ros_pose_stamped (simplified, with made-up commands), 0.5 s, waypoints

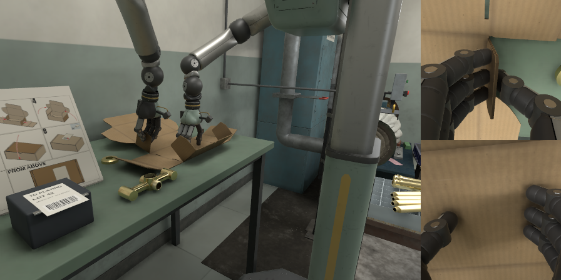R 461 -31 20, 0 1 -100, 0 100 1, 68, tips 0 -44 145, 23 43 147, 0 42 147, -23 42 147. L 568 121 66, 22 0 -98, 1 100 0, 0, tips 0 8 144, 23 -7 146, 0 -7 146, -23 -7 147. Base. Camera -156 791 336, 52 -81 -28, -84 -55 2
right_pose: {position: {x: 0.4609, y: -0.0314, z: 0.0203}, orientation: {x: 0.001, y: -1.000, z: -0.005, w: 0.001}}
right_gripper: {position: 0.0681}
right_thumb: {thumb_x: 0.0000, thumb_y: -0.0437, thumb_z: 0.1450}
right_index: {index_x: 0.0230, index_y: 0.0426, index_z: 0.1468}
right_middle: {middle_x: 0.0000, middle_y: 0.0421, middle_z: 0.1468}
right_ring: {ring_x: -0.0230, ring_y: 0.0423, ring_z: 0.1467}
left_pose: {position: {x: 0.5676, y: 0.1211, z: 0.0662}, orientation: {x: 0.003, y: 0.994, z: 0.000, w: 0.109}}
left_gripper: {position: 0.0000}
left_thumb: {thumb_x: 0.0000, thumb_y: 0.0083, thumb_z: 0.1445}
left_index: {index_x: 0.0230, index_y: -0.0069, index_z: 0.1459}
left_middle: {middle_x: 0.0000, middle_y: -0.0069, middle_z: 0.1463}
left_ring: {ring_x: -0.0230, ring_y: -0.0068, ring_z: 0.1470}
base: {forward: 0.0000, left: 0.0000, turn_left: 0.000}

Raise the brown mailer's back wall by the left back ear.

right_pose: {position: {x: 0.4602, y: -0.0321, z: 0.0095}, orientation: {x: 0.000, y: -1.000, z: 0.001, w: 0.001}}
right_gripper: {position: 0.0780}
right_thumb: {thumb_x: 0.0000, thumb_y: -0.0463, thumb_z: 0.1450}
right_index: {index_x: 0.0230, index_y: 0.0465, index_z: 0.1477}
right_middle: {middle_x: 0.0000, middle_y: 0.0490, middle_z: 0.1466}
right_ring: {ring_x: -0.0230, ring_y: 0.0468, ring_z: 0.1474}
left_pose: {position: {x: 0.5439, y: 0.1216, z: 0.0682}, orientation: {x: 0.003, y: 0.986, z: 0.000, w: 0.165}}
left_gripper: {position: 0.0003}
left_thumb: {thumb_x: 0.0000, thumb_y: -0.0147, thumb_z: 0.1310}
left_index: {index_x: 0.0230, index_y: 0.0046, index_z: 0.1405}
left_middle: {middle_x: 0.0000, middle_y: 0.0042, middle_z: 0.1412}
left_ring: {ring_x: -0.0230, ring_y: 0.0075, ring_z: 0.1405}
base: {forward: 0.0001, left: 0.0000, turn_left: 0.000}
